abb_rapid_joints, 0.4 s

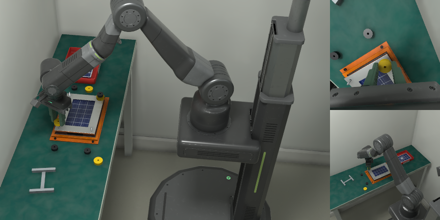R joints -15 50 78 0 52 -48, 611 80 68, 0 0 -100, 89 -45 0, 29. Torso joints 410. Base. Camera 167 1401 1376, 3 -74 -68, -100 -8 4
MoveAbsJ [-14.9,50.2,77.9,0.2,51.7,-48.5], vmax, fine, tool0;
g_MoveTo 29.0;
Set_torso [409.5];
Set_base [0.0,0.0,0.0];

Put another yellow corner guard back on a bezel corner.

MoveAbsJ [-15.0,50.8,77.9,0.2,51.0,-48.4], vmax, fine, tool0;
g_MoveTo 24.2;
